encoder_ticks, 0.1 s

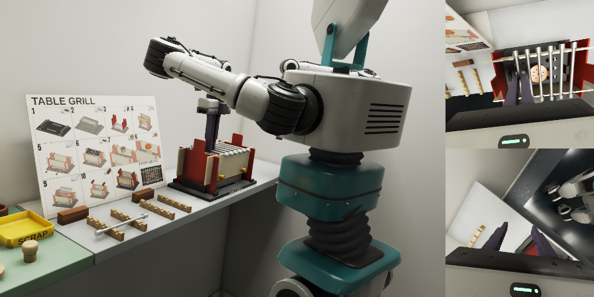R joints 114 51 -101 106 106 -94 8, 437 -239 183, 0 -1 -100, -71 70 -1, 66. L joints 106 27 -98 99 104 -87 -94, 447 92 144, 1 0 -100, 28 -96 0, 7. Torso joints 391. Base. Camera -436 818 397, 73 -65 -21, -64 -76 12
3342,2624,904,3249,3255,980,2145,66,3259,2358,927,3169,3230,1056,978,7,391,0,0,2048

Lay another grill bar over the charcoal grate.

3342,2624,904,3249,3255,980,2145,66,3257,2358,927,3169,3229,1056,978,22,391,0,0,2048
